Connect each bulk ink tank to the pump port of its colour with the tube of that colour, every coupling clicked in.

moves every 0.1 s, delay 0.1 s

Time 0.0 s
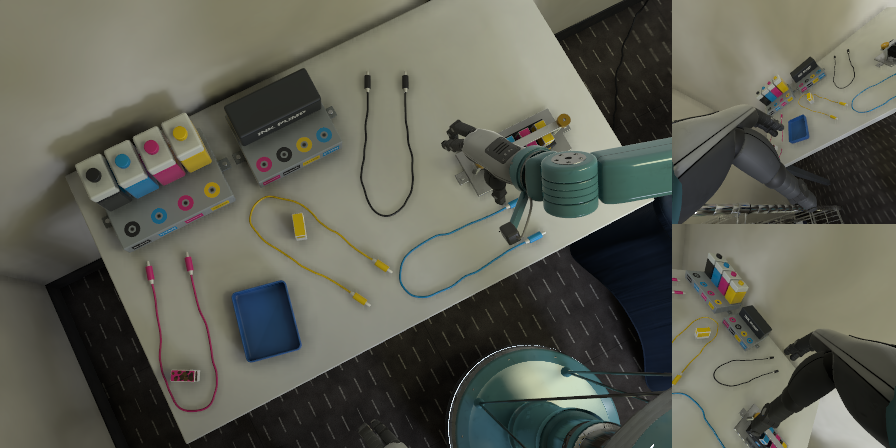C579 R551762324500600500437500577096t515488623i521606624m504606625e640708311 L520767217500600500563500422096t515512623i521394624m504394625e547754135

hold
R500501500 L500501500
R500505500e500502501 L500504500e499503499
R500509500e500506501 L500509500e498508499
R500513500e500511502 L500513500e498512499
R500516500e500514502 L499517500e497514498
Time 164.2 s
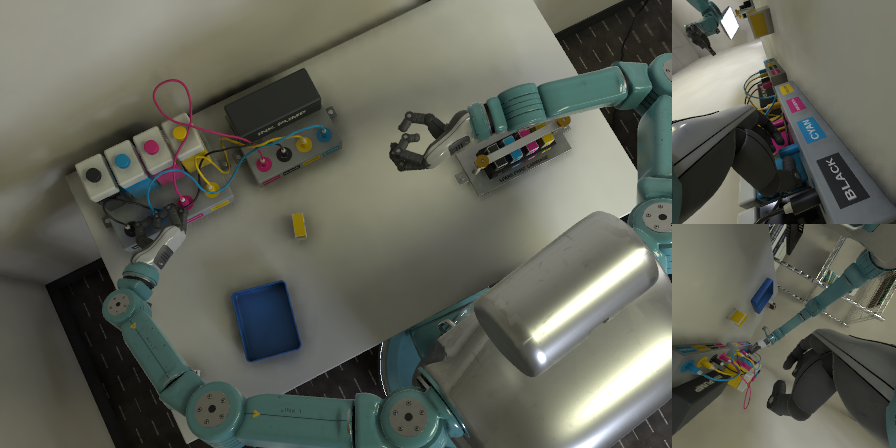C579 R522797349412529538460500408011t517529606i518565608m507544574e642793369 L409837323460543581413509452011t518472607i517434608m506456574e452787228

L509487481
L506479482500501500500
L502473484501501501500
L497469482501501501500
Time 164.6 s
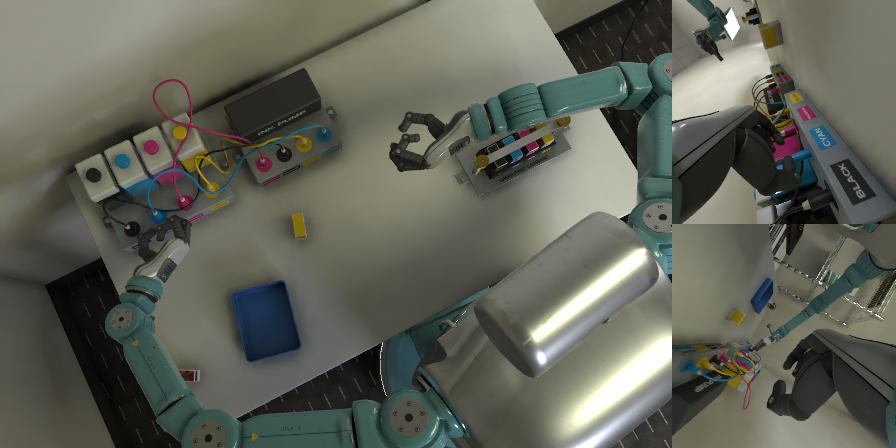C579 R522796349412529538460500408011t517529606i518565608m507544574e642793369 L412830315460543581412509453011t518471607i518434608m506456574e452782216

L492467478
L487466475500501501500
L484466474
L481468474
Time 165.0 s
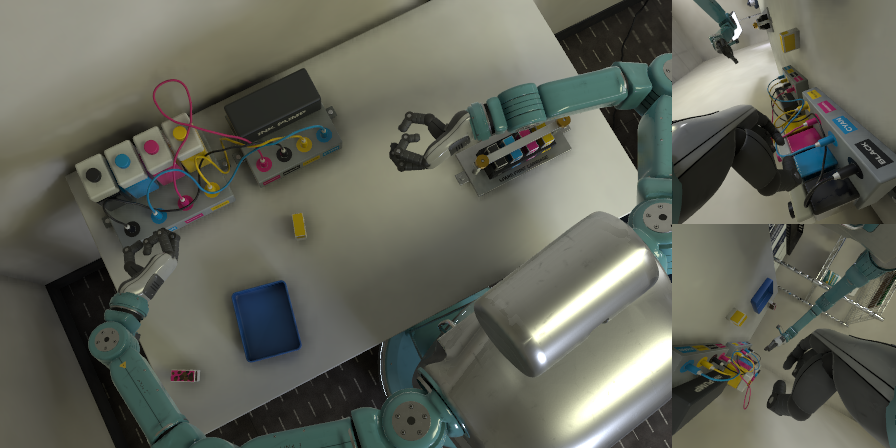C579 R522797349412529538460500408011t517529606i518565608m507544574e642793369 L408816305460542582412508453011t518471607i518434608m506456574e453776209

L480469474
L479471474
L479474476500500499500
L480478478
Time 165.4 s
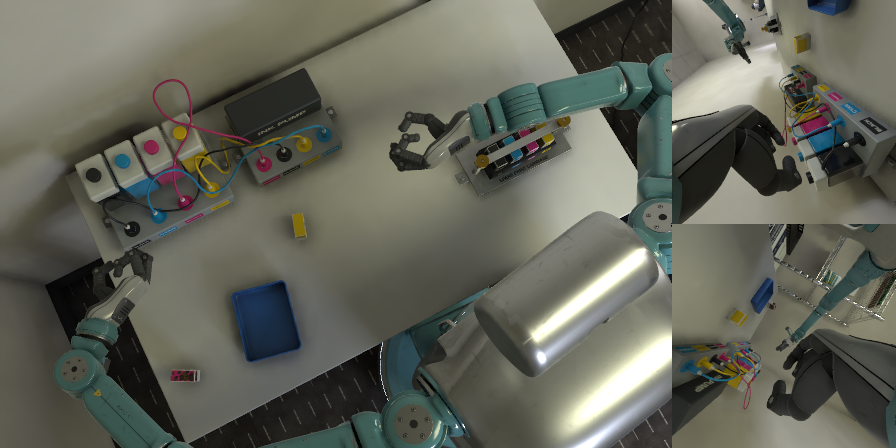C579 R522797349412529538460500408011t517529606i518565608m507544574e642793369 L399803294461542582412508453011t518471607i518434608m506456574e453772208

L483481481499499499500
L490488489
hold
L499500500
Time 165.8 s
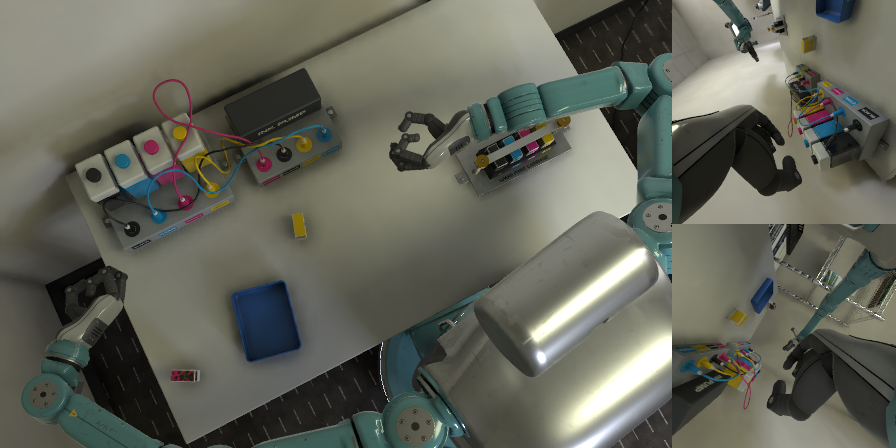C579 R522797349412529538460500408011t517529606i518565608m507544574e642793369 L393796288461543581412509453011t518471607i518434608m506456574e453771209

hold
hold
hold
hold
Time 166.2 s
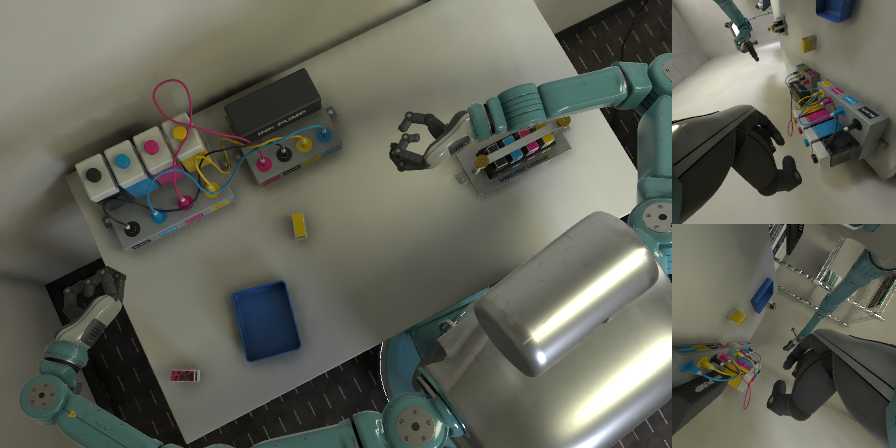C579 R522797349412529538460500408011t517529606i518565608m507544574e642793369 L393796288460543581412509453011t518471607i518434608m506456574e453771210

hold
hold
hold
hold
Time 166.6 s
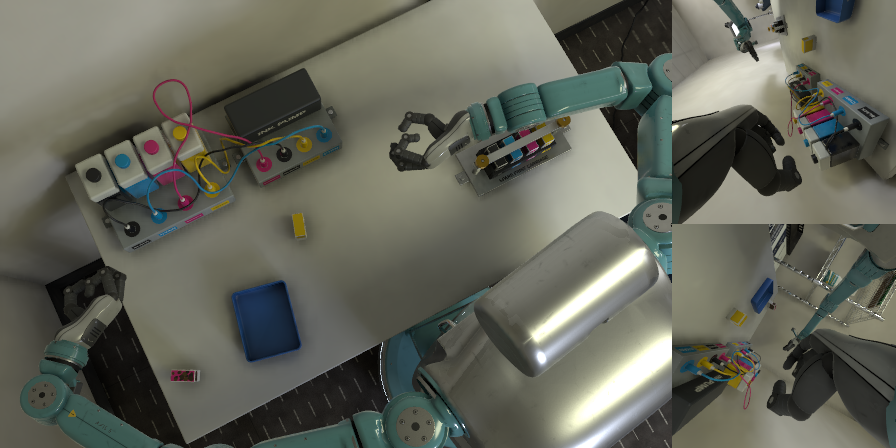C579 R522797349412529538460500408011t517529606i518565608m507544574e642793369 L393796288460543581412509453011t518471607i518434608m506456574e453771210

hold
hold
hold
hold
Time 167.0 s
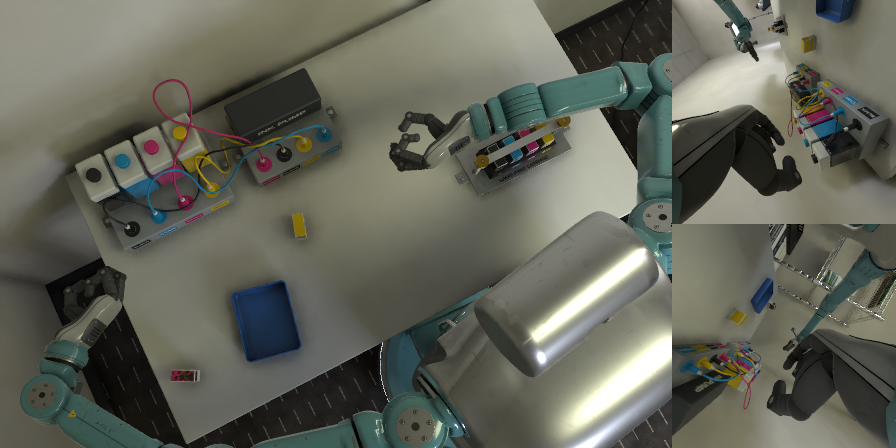C579 R522797349412529538460500408011t517529606i518565608m507544574e642793369 L393796288460543581412509453011t518471607i518434608m506456574e453771210

done
